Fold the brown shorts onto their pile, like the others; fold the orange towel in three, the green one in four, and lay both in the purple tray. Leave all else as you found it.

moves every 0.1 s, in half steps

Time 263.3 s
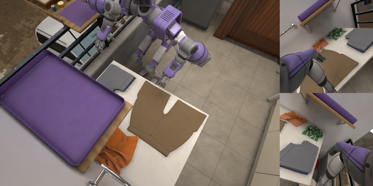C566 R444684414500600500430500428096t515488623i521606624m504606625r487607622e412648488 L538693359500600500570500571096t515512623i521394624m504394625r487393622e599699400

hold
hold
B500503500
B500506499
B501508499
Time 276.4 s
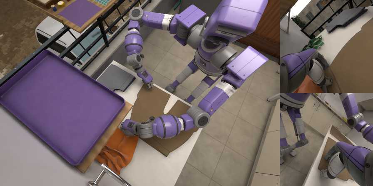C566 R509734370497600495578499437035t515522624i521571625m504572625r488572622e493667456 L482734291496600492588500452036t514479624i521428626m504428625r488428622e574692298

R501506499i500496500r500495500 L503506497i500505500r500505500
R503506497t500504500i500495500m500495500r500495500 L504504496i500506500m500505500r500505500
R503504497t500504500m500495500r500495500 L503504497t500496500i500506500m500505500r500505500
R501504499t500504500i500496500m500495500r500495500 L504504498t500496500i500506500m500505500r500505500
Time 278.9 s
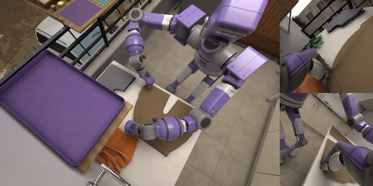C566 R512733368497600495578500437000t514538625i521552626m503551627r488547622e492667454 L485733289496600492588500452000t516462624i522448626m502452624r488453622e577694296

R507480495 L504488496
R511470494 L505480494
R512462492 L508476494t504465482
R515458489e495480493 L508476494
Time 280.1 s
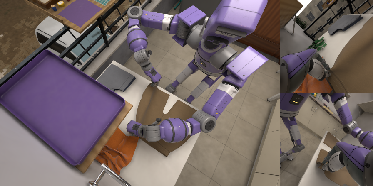C566 R520715363497600496578500437000t515538625i521552626m503551627r488547622e490661450 L489723286496600492588500452000t516462624i522448626m502453624r488453622e580691292

hold
hold
hold
R503494497 L503496497
R508484494501500501500 L505490494501500501500
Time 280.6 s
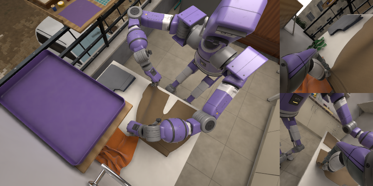C566 R521714363497600496578500437000t515538625i521552626m503551627r488547622e490661450 L489722286496600492588500452000t516462624i522448626m502453624r488453622e581691292

R514474491 L510484492503500503500
R519466488 L514482491503500503500
R526462483501498501500 L518478489502500504500
R532458480e491472471 L519476488503500506500
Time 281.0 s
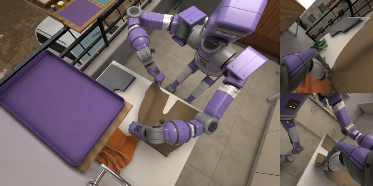C566 R525707360496600497578501438000t515538625i521552626m503551627r488547622e489658446 L492718284493600494588503452000t516462624i522448626m502453624r488453622e583691290

R536458476501500501500 L522476485503500506500
R538458475 L525476485503500506500e526496483
R540462474501500501500 L525478485503500506500
R541468472502500504500 L525484485503500506500
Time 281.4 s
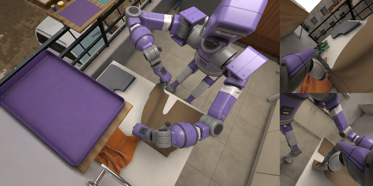C566 R533699354494600498578503438000t515538625i521552626m503551627r488547622e487652438 L497713281488599496588508453000t516462624i522448626m502453624r488453622e589691287

R542472471 L526488483504500504500
R544472470501500501500 L526486480504500504500
R545476471501500501500 L525486482504502504500
R547478469502500504500 L527490482504500504500
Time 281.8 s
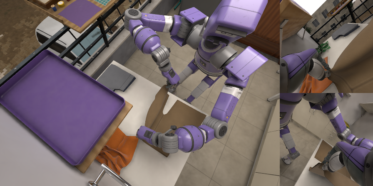C566 R541694349492600499578505438000t515538625i521552626m503551627r488547622e487647426 L502711278486599499587512453000t516462624i522448626m502453624r488453622e594692285

R548480468e510466439 L527492482504500504500
R549484466503500503500 L529492480503500506500
R548492468 L527494482503500506500
R549496466501500501500 L527498482504500504500
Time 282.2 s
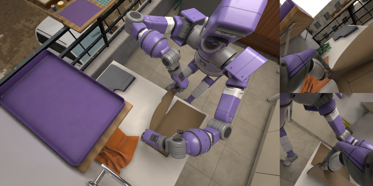C566 R553691341490600501578508438000t515538625i521552626m503551627r488547622e489640412 L508709274482598502587517453000t516461624i522448626m502453624r488453622e600693283

R549502466500500503500 L526502483504500504500
R548508468500500503500e522480439 L526506483504500504500
R549514469501500501500e527482438 L526508483504500504500
R548518468501500501500 L525510482503502506500
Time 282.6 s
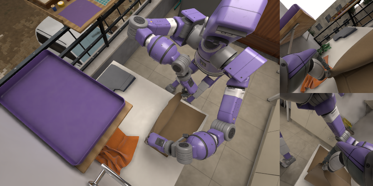C566 R563693335488599502578511438000t515538625i521552626m503551627r488547622e494637399 L514710270478598505586521454000t516461624i522448626m502453624r488453622e605695282

R547520469501500501500 L523512483503502506500
R544522470501500501500 L523512483504500504500
R544524470500500503500 L525514485504500504500
R545526471500500503500 L523516483504500504500
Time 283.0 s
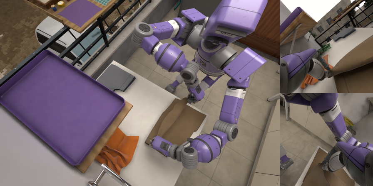C566 R573698328486599504578513438000t515538625i521552626m503551627r488547622e500636386 L519713267475596508585526454000t516461624i522448626m502453624r488453622e610697282

R545528471501500501500 L523518483503500506500
R542530471501500501500e537500450 L522516485503500506500
R541534472501500501500e539504451 L523518486503500506500
R538536475500500503500e536514454 L521518486503500506500
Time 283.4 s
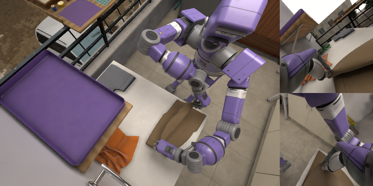C566 R580703323485599505577515438000t515538625i521552626m503551627r488547622e508637375 L523716264471595510584530454000t516461624i522448626m502453624r488453622e614699282

R537540477e526544456 L521522486503500506500
R534542477501500501500e519564461 L519522488503500506500e510508504
R531544477e519578464 L516522488502500504500e519506503
R529546480e518582471 L515524489502500504500
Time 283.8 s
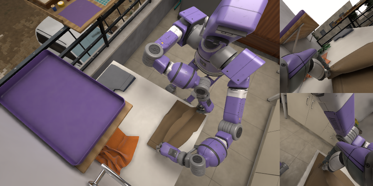C566 R588712318484599506577516439000t515538625i521552626m503551627r488547622e513649367 L527721262468594511583534455000t516461624i522448626m502453624r488453622e618701283

R525542485499500501500e521572476 L514522491502500504500
R523538486e519562482 L512520492503500503500
R518530489501500501500e518548486 L508514494503500503500
R510522492e512536492 L506512497
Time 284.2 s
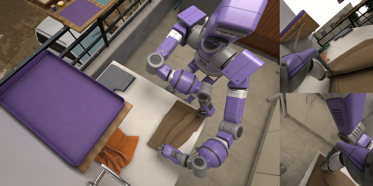C566 R593721315483598507577518439000t515538625i521552626m503551627r488547622e517663363 L529725260465593513582537456000t516461624i522448626m502453624r488453622e620703284

R506510497e506516497
Re500504500
L500500500
hold
hold
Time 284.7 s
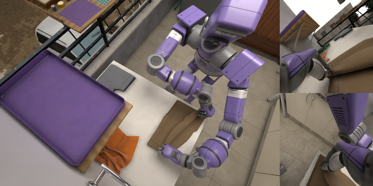C566 R593722315483598507577517439000t515538625i521552626m503551627r488547622e518665362 L529725260465593513582537456000t516461624i522448626m502453624r488453622e620703284

hold
hold
R501502499e504512498 L501502499500500503500
R503506497501500501500e504518498 L504504498502500504500
R506512497e510522495 L504506498503500506500
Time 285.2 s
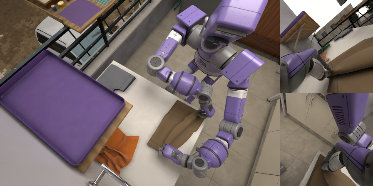C566 R593723314483598507577518439000t515538625i521552626m503551627r488547622e518667362 L530726260463592514581539456000t516461624i522448626m502453624r488453622e621703285

R507516498502500504500e514524494 L504508496505500507500
R508520497503500506500e518526492 L507512495505500510500
R511522497503500506500e518526492 L507514495505500510500
R510520495504500504500e517526494 L507512495505500510500
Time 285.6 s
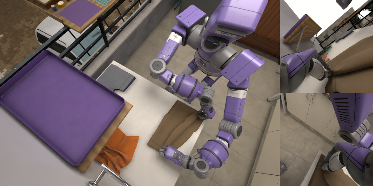C566 R595727314479597509576522439000t515538625i521552626m503551627r488547622e521672361 L531728259457589517578546458000t516461624i522448626m502453624r488453622e622705286

R508518497503500503500e517524494 L506510497505500507500
R507514498503500503500e514522496 L504508498505500507500
R504510498e508518500 L501506499
Re506512500
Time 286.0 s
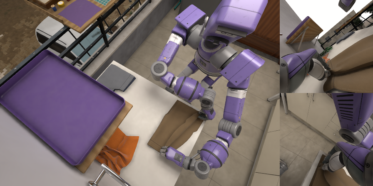C566 R596730313478597511576524439000t515538625i521552626m503551627r488547622e524677360 L532730258454587519576550459000t516461624i522448626m502453624r488453622e622707287

hold
L500500500
hold
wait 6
R504500498497500497500t504535483i498481491m501490494r500503500 L503500497t503470485i497521490m502505497r500498500
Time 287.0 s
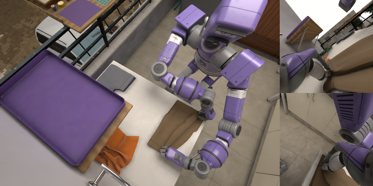C566 R596729313478597511576524439000t515538625i521552626m503551627r488547622e524677360 L532730258454587519576550459000t516461624i522448626m502453624r488453622e622707287

R506500497496500496500t502515493i500497497m501503498r499511501e499522507 L506500497t501489495i499505497m501494500r499490501
R508500497494500492500t501491499i500515500m501514500r499520501e501536511 L508500494t500511500i499486501m500479502r499477501
R511500494491500489500t500481499i499520500m501519500r500521500e496532513 L512500492t499520500i499484499m501475501r499476500
R514500491489500488500t500477500i499519499m501516499r501514499e498524511 L515500489t499524501i499478499m502477500r501482500
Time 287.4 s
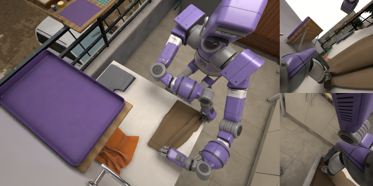C566 R599730312484599505577516438023t516528624i521567626m504566626r487567622e524683362 L534730257454587519576550458024t515473624i521435626m503432626r486431622e623706287

R515498489491500489500t499485500i499512499m500513499r501509499 L519500488t499514501i500486499m501489500r501491499
R515498489491500489500t500495500i500505500m500507500r500506499 L519498488t500504500i500493499r501497499
R515500489491500489500i500501500 L519500488
R515498489489500488500t500501500 L519498488i500501500m500501500
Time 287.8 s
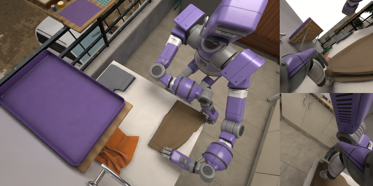C566 R602729309492600499578505438041t515518624i521575625m504575626r487574621e524686363 L538729254454587519576550459041t515481624i521425625m504425626r488425621e625705286

R515498489489500488500i500499500 L519498488
R514496491492500490500 L516496488
R515494492494500492500 L515494489
R517492491494500492500 L517490491
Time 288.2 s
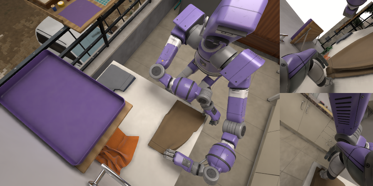C566 R606728307500600493578496438040t515519624i521574625m504575626r487575621e524689365 L541728252454587519576550459040t515481624i521426625m504426625r488425621e626704285

R517490491494500492500 L518488492
R512488492495500493500 L517488494
R511488494495500493500 L515486495
R508486497494500492500e496500502 L514484496
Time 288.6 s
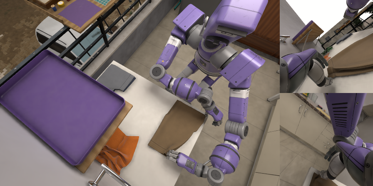C566 R609726305505599489578489438040t515519624i521574625m504575626r487575621e525690365 L545725251454587519576550459040t515481624i521426625m504426625r488425621e629703285

R507482498493502493500e492490500 L513482498499498499500
R504480501496504496500e490486499 L507480501497496494500
R501478501497506497500 L506478503495494490500
R500480503499506499500 L504480504494494489500
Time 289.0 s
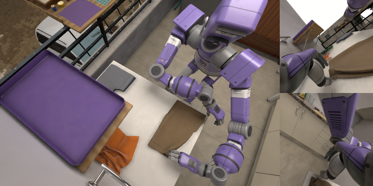C566 R609721305508599486575485436040t515519624i521574625m504575626r487575621e523688364 L547721251458589515580545460040t515481624i521426625m504426625r488425621e632702284

R500478503499506499500 L504482504495494490500
R501478501499506499500 L504480504495494490500
R501478501499504499500 L504480504495494490500
R503480503499504499500e497488497 L503482503497496492500
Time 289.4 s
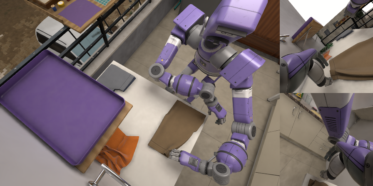C566 R610717306508598485573484433040t515519624i521574625m504575626r487575621e523687364 L548717251464593510585537462040t515481624i521426625m504426625r488425621e635699283

R501484501e497482494 L502486504498498493500
R501488501499502499500e496486496 L500490503498498496500
R501492501 L501494501
R499494501 L501496501499500499500
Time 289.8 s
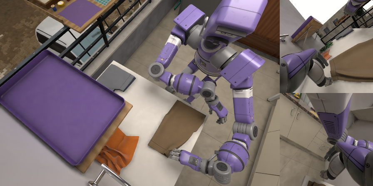C566 R610714306509598484572482432040t515519624i521574625m504575626r487575621e523685363 L548715252466594509586535463040t515481624i521426625m504426625r488425621e636698282

hold
L500500500
hold
L497500500
R494498500501502499500 L492500503501500501500
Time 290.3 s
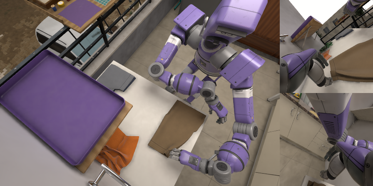C566 R610714306509598484572482432040t515519624i521574625m504575626r487575621e522684364 L548715252467594509586534462040t515481624i521426625m504426625r488425621e636698282

R487496502503506500500 L482502505502500504500
R479494505501508501500e482480505 L469502510503500506500
R474490508501508501500e472464507 L458504513503500506500
R462486512501512501500e468470514 L447506517503500508500
